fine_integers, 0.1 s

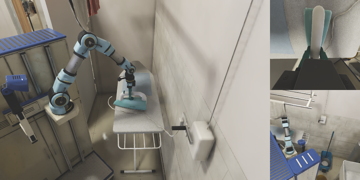R 631 -301 991, -1 0 -100, -78 -63 1, 29. Camera -132 -1097 1846, 58 56 -59, 69 -72 -1
63149,-30125,99100,28327,-13524,-156,2938

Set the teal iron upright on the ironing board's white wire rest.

63261,-30067,99128,28341,-13523,-119,0
